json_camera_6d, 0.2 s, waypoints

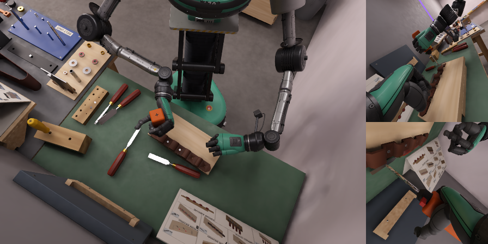R -114 51 728, -66 71 -23, 74 66 -10, 19, tips 18 -5 122, 18 30 91, 4 27 86, -9 26 86, -25 46 108. L 104 86 825, -53 28 80, 85 17 50, 0, tips 21 -44 81, 18 -48 124, 6 -44 74, -10 -40 66, -22 -39 60. Base. Camera 1732, 4 -33 -94
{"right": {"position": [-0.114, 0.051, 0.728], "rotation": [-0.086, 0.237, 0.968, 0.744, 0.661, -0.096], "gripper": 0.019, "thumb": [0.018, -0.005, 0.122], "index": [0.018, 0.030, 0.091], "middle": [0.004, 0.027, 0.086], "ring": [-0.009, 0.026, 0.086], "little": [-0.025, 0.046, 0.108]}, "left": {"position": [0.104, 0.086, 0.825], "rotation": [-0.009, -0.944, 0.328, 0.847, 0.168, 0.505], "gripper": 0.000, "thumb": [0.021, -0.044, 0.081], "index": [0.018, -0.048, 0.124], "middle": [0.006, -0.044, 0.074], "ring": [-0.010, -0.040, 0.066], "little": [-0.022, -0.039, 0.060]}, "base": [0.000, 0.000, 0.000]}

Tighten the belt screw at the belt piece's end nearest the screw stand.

{"right": {"position": [-0.134, 0.040, 0.736], "rotation": [-0.095, 0.231, 0.968, 0.742, 0.665, -0.085], "gripper": 0.002, "thumb": [0.013, 0.004, 0.124], "index": [0.017, 0.025, 0.084], "middle": [0.004, 0.024, 0.075], "ring": [-0.008, 0.023, 0.078], "little": [-0.023, 0.044, 0.107]}, "left": {"position": [0.103, 0.085, 0.825], "rotation": [-0.009, -0.944, 0.329, 0.847, 0.168, 0.504], "gripper": 0.000, "thumb": [0.021, -0.044, 0.081], "index": [0.017, -0.048, 0.124], "middle": [0.006, -0.044, 0.074], "ring": [-0.009, -0.040, 0.066], "little": [-0.022, -0.039, 0.060]}, "base": [0.000, 0.000, 0.000]}
